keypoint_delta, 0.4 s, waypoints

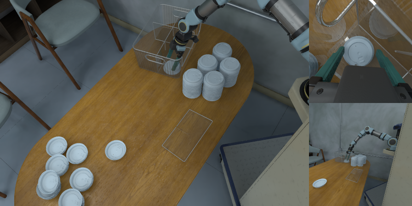R -3 1049 910, -34 94 -7, -22 -1 97, 80. Camera 1096, -7 84 53, 100 9 0

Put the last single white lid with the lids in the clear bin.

R500491501
